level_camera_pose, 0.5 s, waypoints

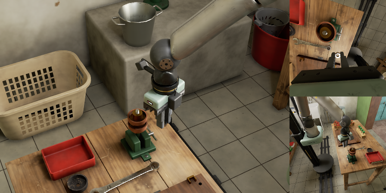R 47 834 822, 0 100 0, 67 0 74, 16. Camera 973, 0 67 74, 100 0 0
R512709456500600500567500574016

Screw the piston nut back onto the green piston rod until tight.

R495698463500600500540500592000
